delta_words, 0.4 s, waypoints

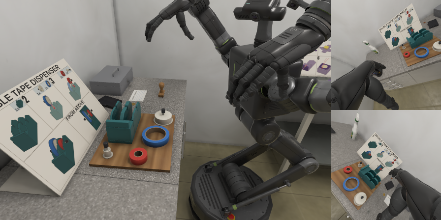R 18 164 718, -1 100 0, -98 -1 -18, 96, tips 15 -31 111, 21 122 113, 4 123 114, -13 123 111, -29 118 91. L 197 192 368, 0 100 0, 99 0 14, 96, tips 15 12 123, 21 -106 124, 4 -106 125, -13 -107 122, -28 -104 102. Base. Camera 513, 0 53 85, 100 -1 0

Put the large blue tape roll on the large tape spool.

R left 5 down 131 near 70 tipaway 2 ccw 27 tipleft 3t500505504i500495504m500495504r500496503l500498502 L left 1 tipaway 0 B500500500
